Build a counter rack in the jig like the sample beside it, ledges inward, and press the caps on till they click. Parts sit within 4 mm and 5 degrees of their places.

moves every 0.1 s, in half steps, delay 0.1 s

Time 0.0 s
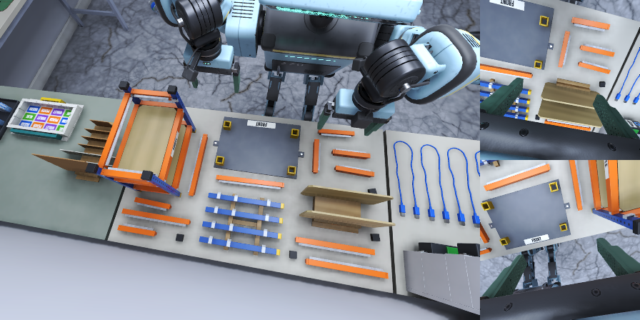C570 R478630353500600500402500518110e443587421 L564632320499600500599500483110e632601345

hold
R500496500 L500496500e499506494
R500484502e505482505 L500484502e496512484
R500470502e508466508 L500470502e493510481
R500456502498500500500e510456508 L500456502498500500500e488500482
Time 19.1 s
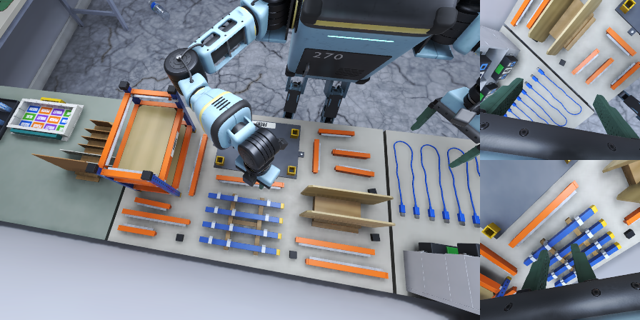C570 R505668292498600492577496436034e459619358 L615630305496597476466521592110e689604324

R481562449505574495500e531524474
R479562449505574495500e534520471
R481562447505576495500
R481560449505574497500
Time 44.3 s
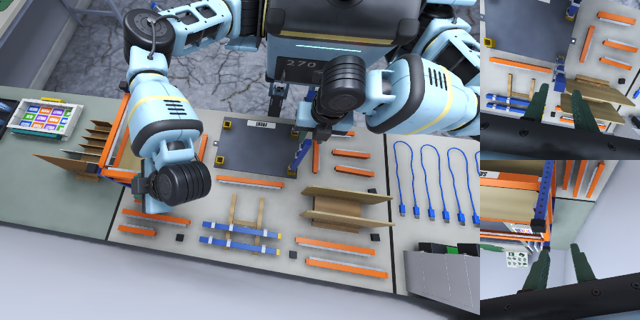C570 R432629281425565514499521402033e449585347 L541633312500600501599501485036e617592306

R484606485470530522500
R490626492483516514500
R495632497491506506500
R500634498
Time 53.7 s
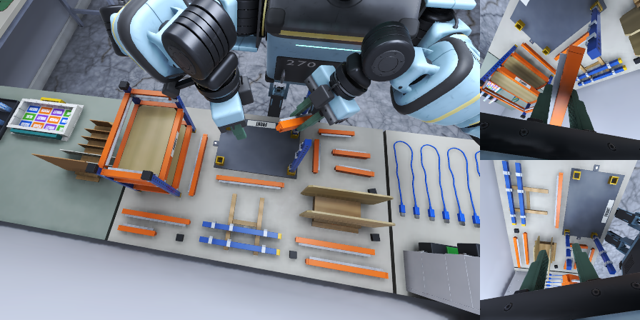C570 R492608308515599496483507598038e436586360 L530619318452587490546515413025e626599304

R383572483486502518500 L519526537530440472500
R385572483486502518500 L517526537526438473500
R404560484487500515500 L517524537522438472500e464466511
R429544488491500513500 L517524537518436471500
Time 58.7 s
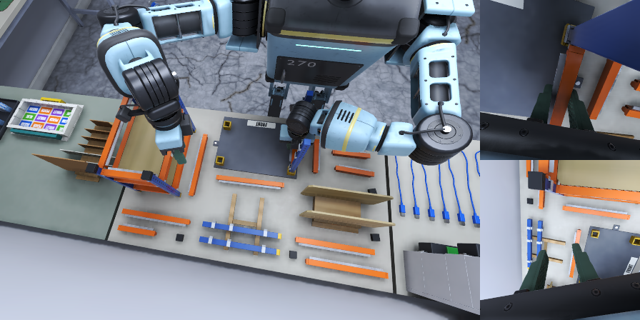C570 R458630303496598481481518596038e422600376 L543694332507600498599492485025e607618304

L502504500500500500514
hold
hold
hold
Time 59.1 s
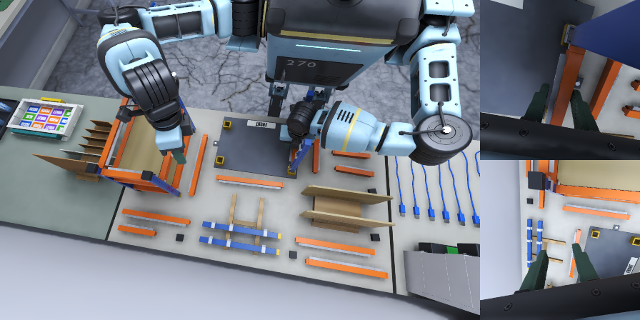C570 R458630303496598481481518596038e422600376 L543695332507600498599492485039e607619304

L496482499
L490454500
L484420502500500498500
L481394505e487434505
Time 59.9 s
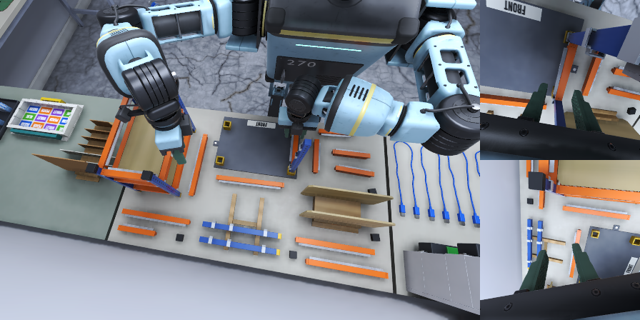C570 R457630303496598481481518596038e422599376 L539665333508600498598492485039e606601306

L525384494498500500500
L560400485497500503500
L594432479493500504500e602462506
L615462474491500504500
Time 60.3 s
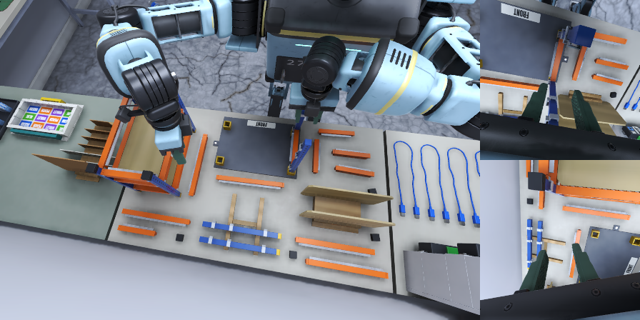C570 R457630303496598481481518596038e422600376 L545640332507600497599493485039e614589307

L625480474491500504500
L627486473491500504500
L629488471491500504500e649520538
L627488471491500504500e649522554
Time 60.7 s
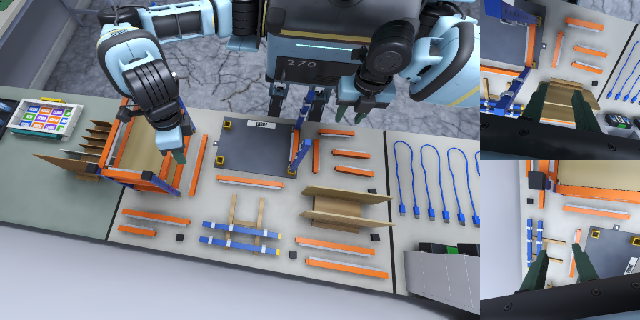C570 R458630303496598481481518596038e422600376 L571633326502599489599496485039e643588310

L627486473491500504500e640530569
L627486473491500504500e638538584
L614490476493500504500e613540586
L592492480492500502500e584536574
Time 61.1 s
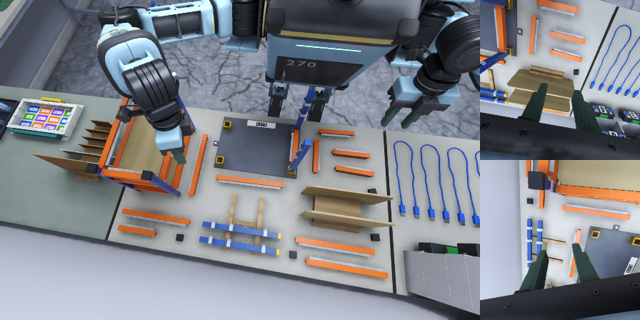C570 R458630303496598481481518596038e422600376 L599630320498598482599499485039e674594325

L560496485e552524551
L527496493
hold
L498502499500500500500
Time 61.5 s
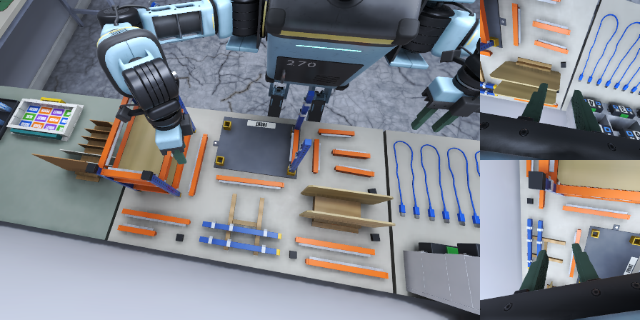C570 R458629303496598481481518596038e422600376 L613629317497598479599500485039e687600336

hold
hold
B504501500
B515501500
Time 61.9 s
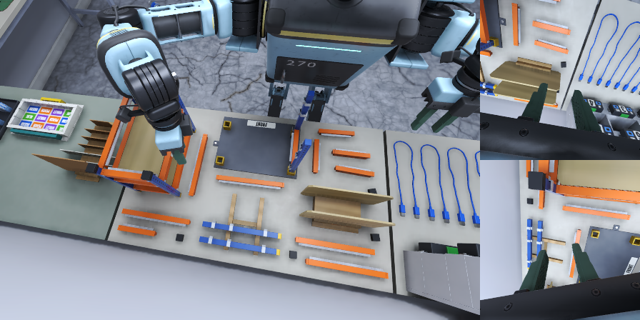C570 R458630303496598481481518596038e422600376 L612629317497598479599500485039e687600336

B526501500
B529501500
B520501500
hold
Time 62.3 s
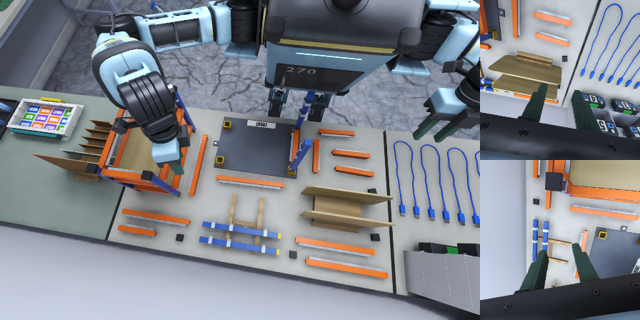C570 R456630293496598481481518596038e421600367 L611629308497598479599500485039e686600327

hold
hold
L500500500
hold
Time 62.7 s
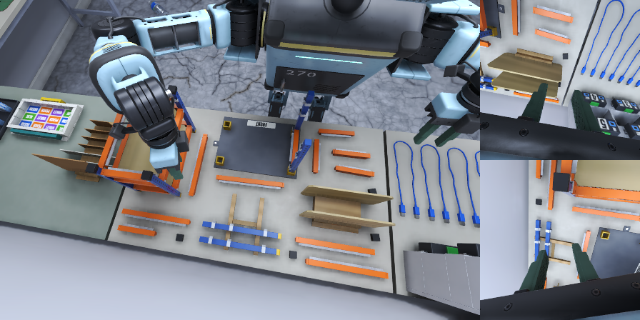C570 R456629293496598480481519596038e421600366 L611628308497598478599500485039e686600326

hold
hold
hold
hold
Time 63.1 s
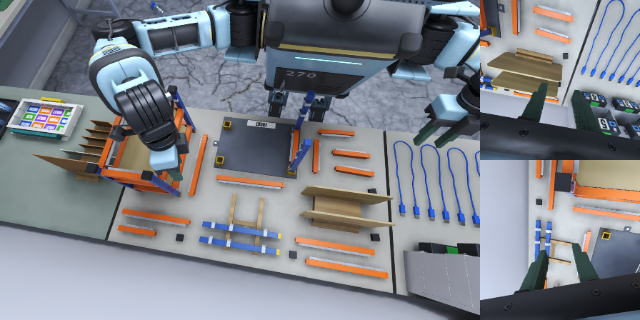C570 R456630292496598481481518596038e421600366 L611629307497598479599500485039e686600326

R498500492
R492500467503502505500
R486500435509504512500
R483500405512506518500
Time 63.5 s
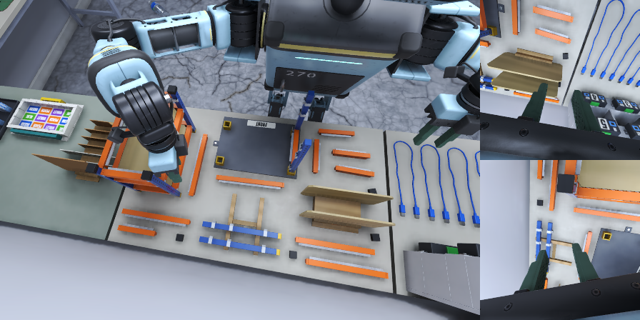C570 R455629289494598482481517597038e422599363 L611629307497598479599500485039e686600326

R477502390513508519500
R478516392511506520500
R477532398511506520500
R482558418508506517500
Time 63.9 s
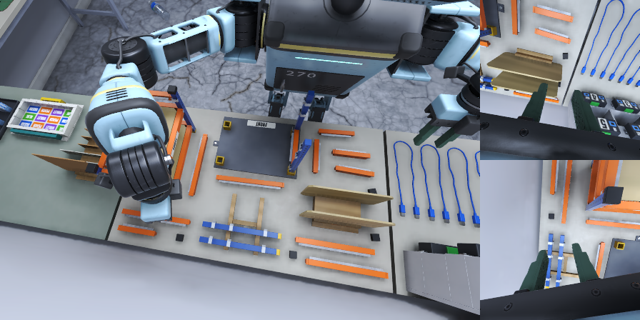C570 R451631268481598492484505599038e437596343 L611629307497598479599500485039e686600326

R488594441505504511500
R490618467502502508500
R492630485
R491630496e490554500
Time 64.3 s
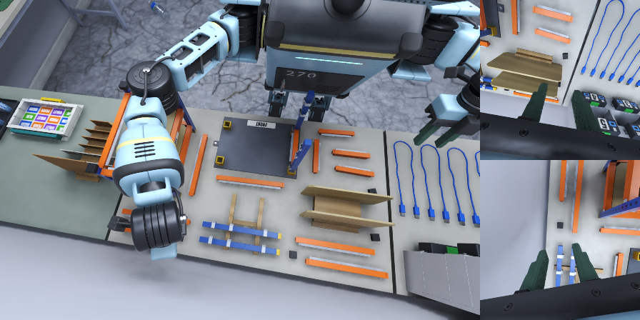C570 R448649255472596498487499599038e447603331 L611629307497598479599500485039e686600326

R485630497
R479628497
R472628496
R472614496
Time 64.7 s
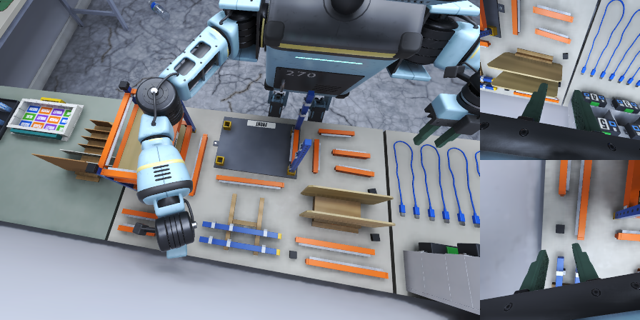C570 R445677254472596498487499599038e447616331 L611629307497598479599500485039e686600326

R475590498
R485556497
R494524499
hold
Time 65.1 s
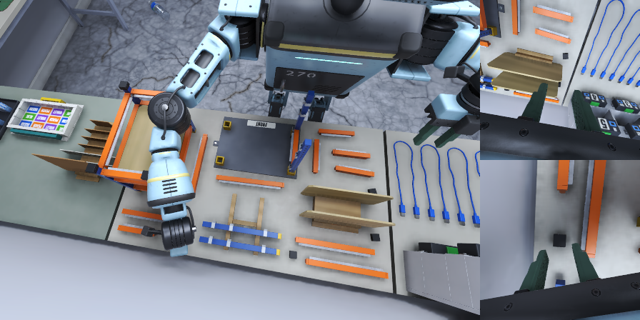C570 R440696254472596498487499599038e449626330 L611629307497598479599500485039e686600326

hold
R500500500
R500504498
R494522499
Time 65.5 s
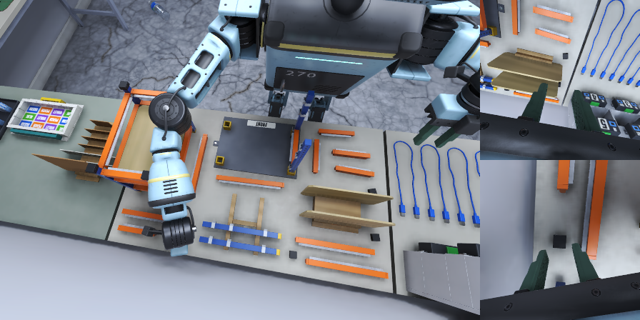C570 R440697254472596497487499599038e449626330 L611629307497598479599500485039e686600326

R487542499
R485548499
R489544497
R493526498500500500500
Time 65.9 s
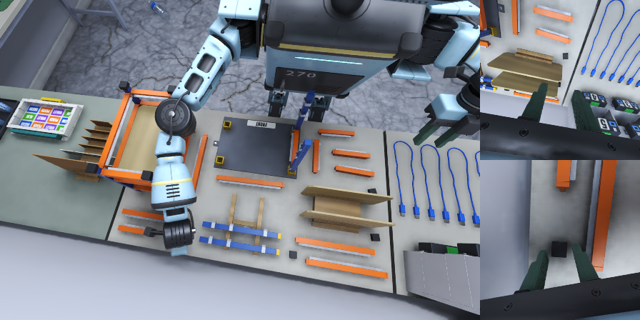C570 R437705253472596497487499599038e451630329 L611629307497598479599500485039e686600326

R498510500
hold
hold
hold
R500500500500500500462
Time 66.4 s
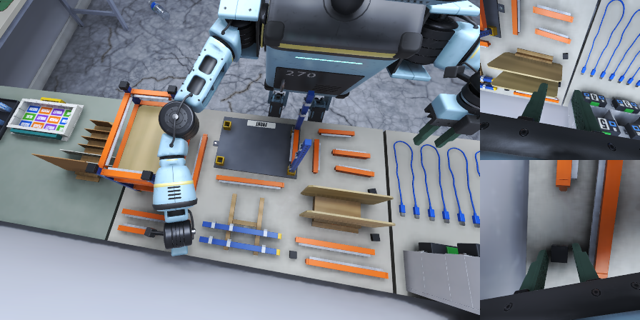C570 R436708253472596497487499599038e453632328 L611629307497598479599500485039e686600326

hold
hold
hold
R502494500
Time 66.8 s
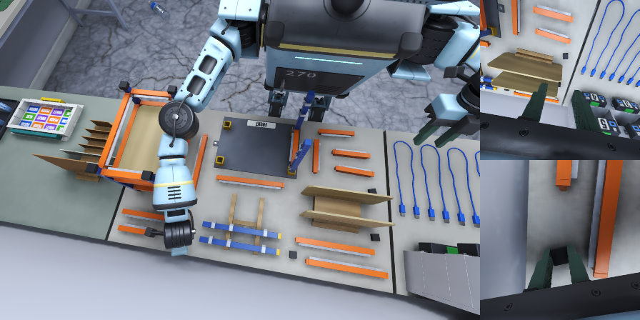C570 R437708253472596497487499599023e453632328 L611629307497598479599500485039e686600326

R510466500
R519432502
R528400504
R534384506502498500500
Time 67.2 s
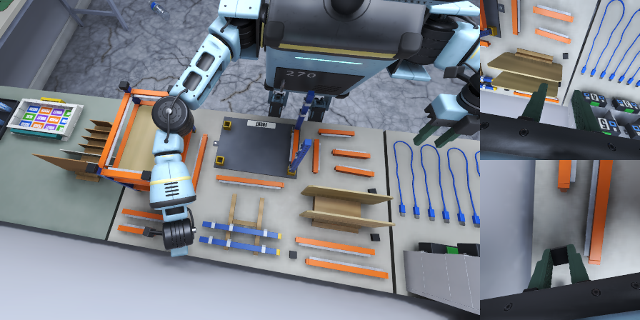C570 R439698253472596497487499599023e450628329 L611629307497598479599500485039e686600326

R552382512503490497500
R570394518503478495500
R591424529504458493500
R612454539506440492500
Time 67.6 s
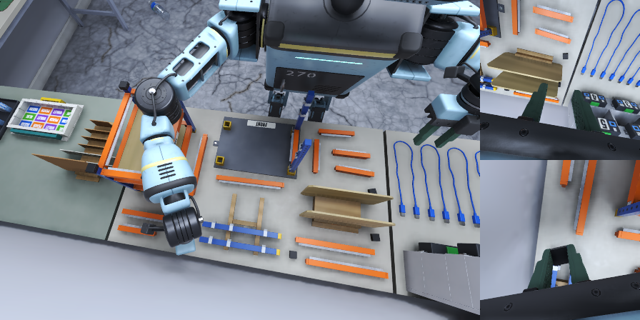C570 R452674256474597495475498597023e445616332 L611629307497598479599500485039e686600326

R623478542504432493500e488480511
R628492543502426493500
R631498546502422493500
R633500546501422496500
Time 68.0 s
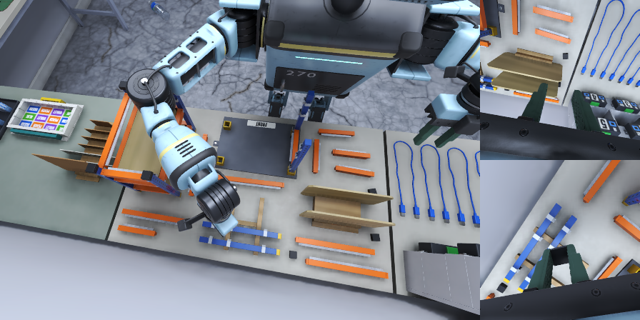C570 R478669265484598487430498571023e442611335 L611629307497598479599500485039e686600326

R631498546497424497500
R630500545495424497500
R630508543492424500500
R619524533490430502500e542506469
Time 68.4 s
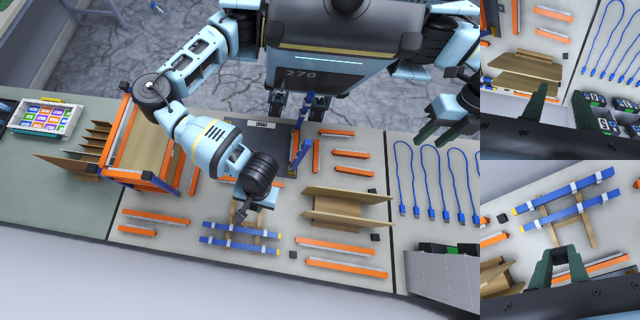C570 R506669275496598478402501522023e445611332 L611629307497598479599500485039e686600326

R592562513492448502500
R559598490496468501500
R529618476498484499500
R512614472
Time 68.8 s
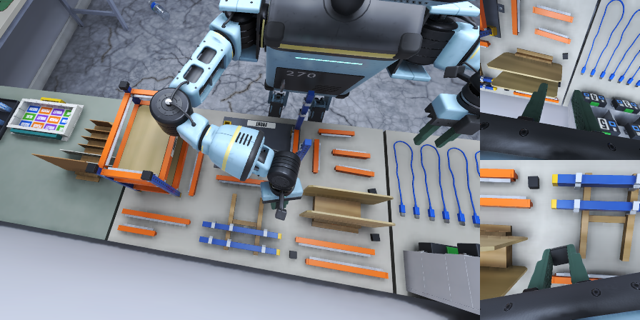C570 R524684276503597474401499487023e454617326 L611629307497598479599500485039e686600326

R502598481
R500576490
R497556497
R498538499
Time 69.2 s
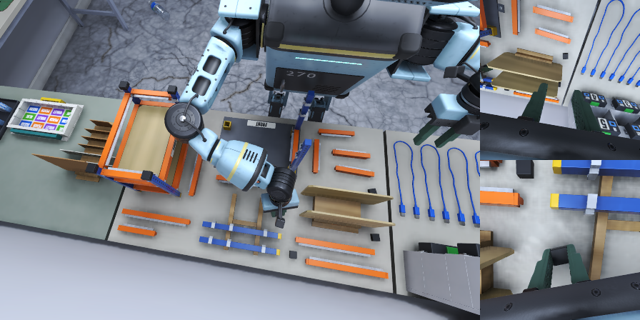C570 R525704273503596473401500486023e458629324 L611629307497598479599500485039e685600326

R500520500
hold
hold
hold
R498500500500500502514
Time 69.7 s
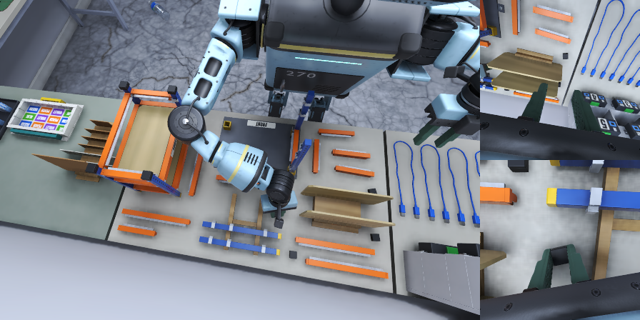C570 R525707273504596473401500487023e459632325 L611629307497598479599500485039e686600326

hold
hold
hold
R499482504
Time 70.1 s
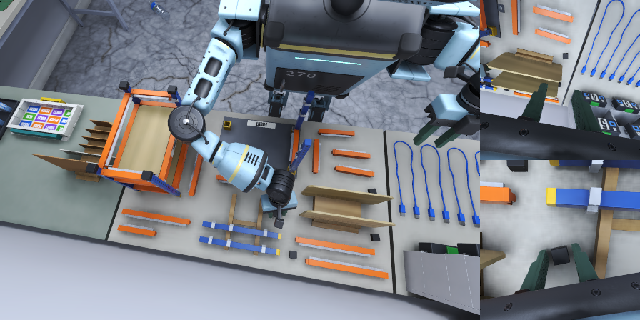C570 R525707273503596473401499487037e459632325 L611629307497598479599500485039e686600326

R499452513
R489440507503516495500
R472454488508542490500
R462472470511560487500
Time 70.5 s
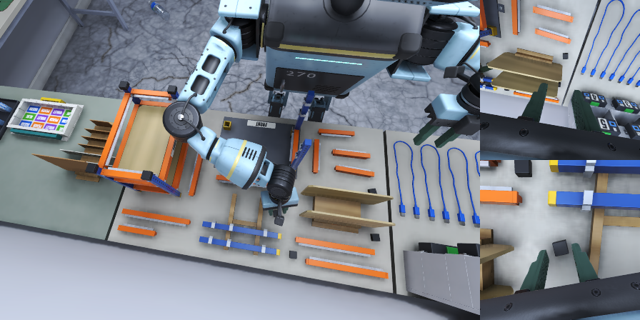C570 R524699274503596474400500491037e457628325 L611629307497598479599500485039e686600326

R458486461513570485500
R455492457513574487500
R453494458513576487500e507498496
R455492457514576488500
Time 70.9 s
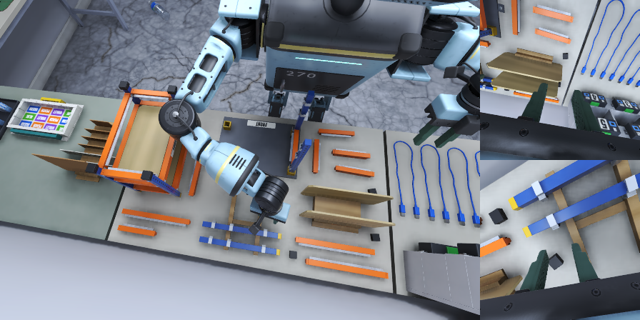C570 R515695267501598481409509540037e456628326 L611629307497598479599500485039e686600326

R457492457512576491500
R457496457513576493500
R455494457511576495500
R455492457512576497500
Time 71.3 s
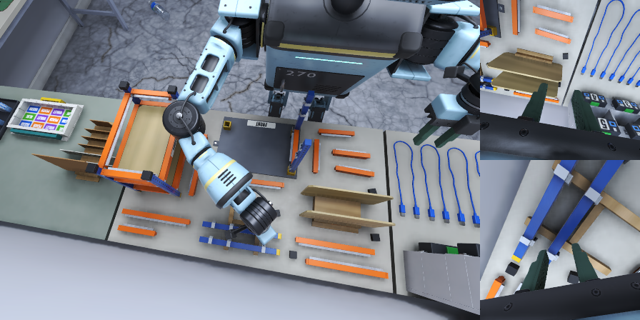C570 R505694258500600490446508584037e459627324 L611629307497598479599500485039e686600326

R455492457510576498500
R460492462508568498500
R468494469508554500500
R478496479504536501500
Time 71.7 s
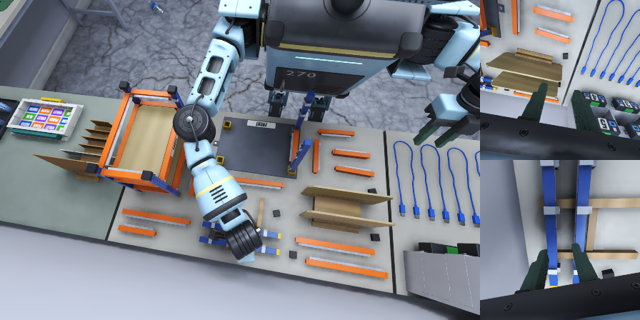C570 R496692249499600498499502600037e467627321 L611629307497598479599500485039e686600326

R492498492500516502500
R498500499
hold
hold
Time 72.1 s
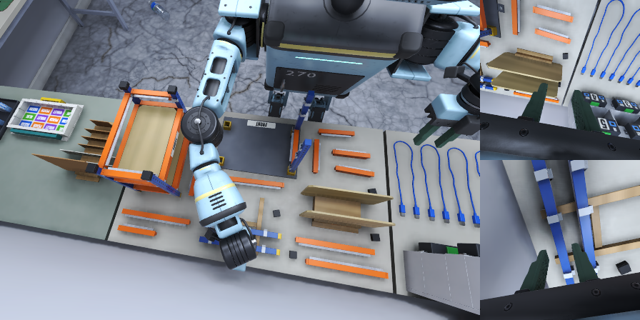C570 R493691246498600501516500599037e471627319 L611629307497598479599500485039e686600326

R500526498500500500497
R500550498501500498500
R502562500501498498500
R502552500
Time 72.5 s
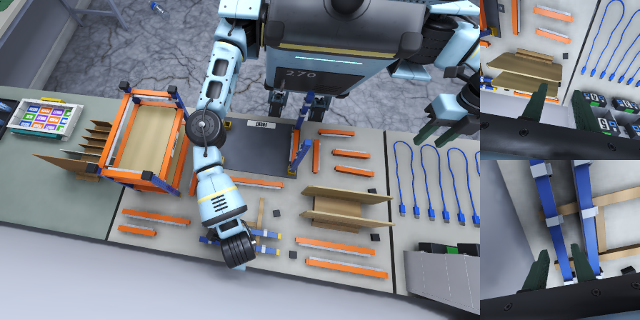C570 R493698246499600501516499599034e473630319 L611629307497598479599500485039e686600326

R502534501
hold
hold
hold
R498500500500500500466
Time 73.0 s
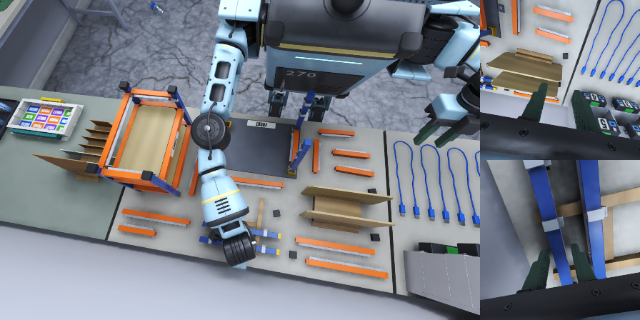C570 R493704246499600501515499599034e476633319 L611629307497598479599500485039e686600326

hold
R500500500
hold
R500484500
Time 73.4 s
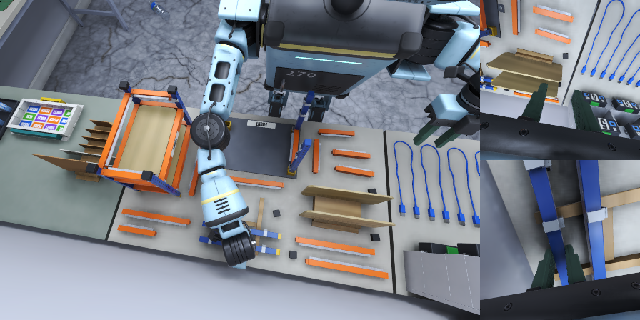C570 R493704246499600501515499599017e475633319 L611629307497598479599500485039e686600326

R500454500
R500420498
R502396500
R500398500
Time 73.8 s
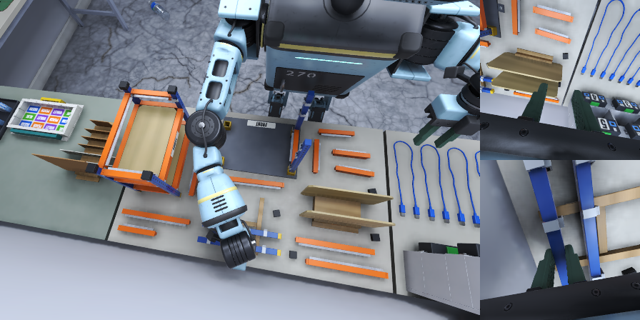C570 R493695246499600501515499599017e472629319 L611629307497598479599500485039e686600326

R500414500
R500444500
R500474500
hold
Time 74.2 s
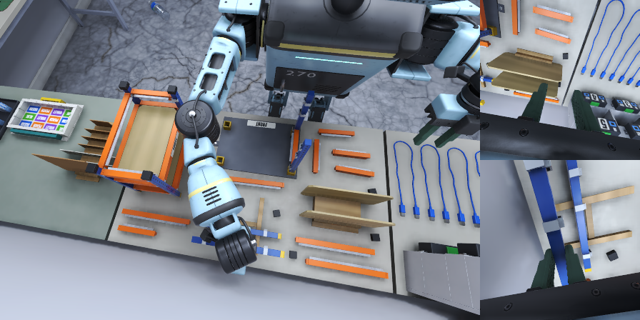C570 R493677246499600501515499599017e470620319 L611629307497598479599500485039e686600326

hold
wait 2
B500499500
B500494500
R500500500 B500488500
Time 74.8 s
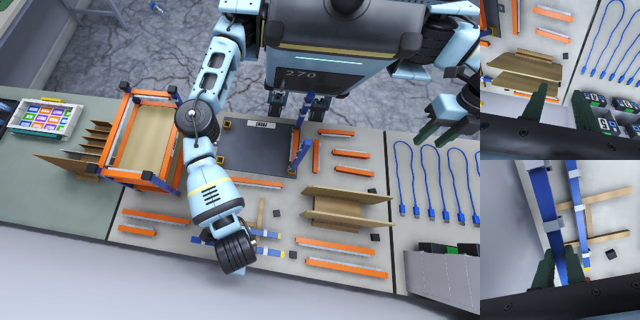C570 R493676246499600501515499599017e469619319 L611629307497598479599500485039e685600326

B500482500
B500476499
B501472499
B501469500
